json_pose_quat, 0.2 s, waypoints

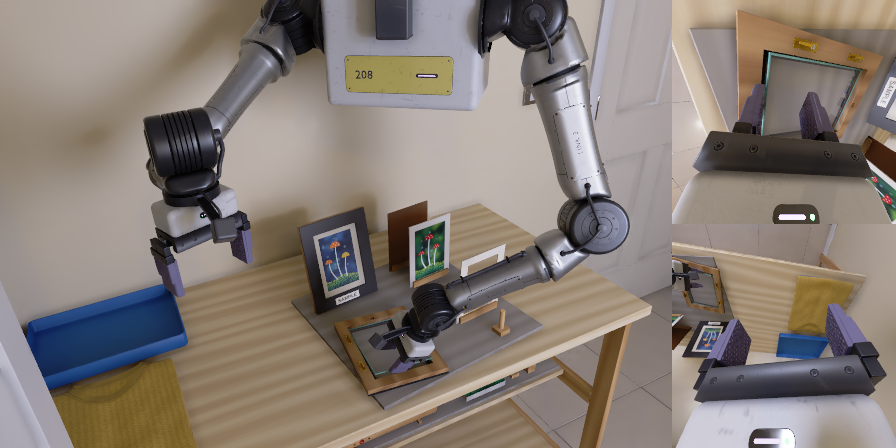R 590 -124 479, 2 3 -100, 90 -44 1, 94. L 241 29 58, -4 -48 -88, -74 -58 35, 45. Base. Camera 1076 270 854, -81 -34 -47, -36 93 -7
{"right": {"position": [0.590, -0.124, 0.479], "rotation": [0.006, -0.847, -0.531, -0.016], "gripper": 0.094}, "left": {"position": [0.241, 0.029, 0.058], "rotation": [0.232, 0.885, -0.394, 0.081], "gripper": 0.045}, "base": [0.000, 0.000, 0.000]}

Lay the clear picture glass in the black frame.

{"right": {"position": [0.590, -0.124, 0.480]}, "left": {"position": [0.246, 0.034, 0.058], "rotation": [0.232, 0.886, -0.392, 0.081]}}
